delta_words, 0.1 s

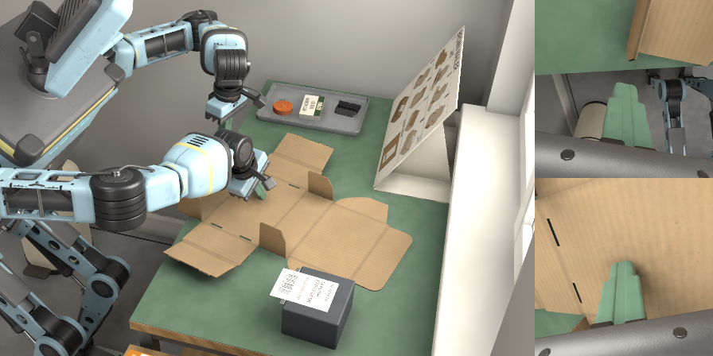R 2 1030 1242, 30 89 34, -47 45 -76, 0. L -91 974 1399, -9 100 2, -54 -3 -84, 0. Base. Camera 1046, 1 62 78, 100 -2 0

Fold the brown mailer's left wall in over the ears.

R right 1 down 11 near 1 tipaway 0 open 1 L right 1 down 14 tipaway 0 B500500500
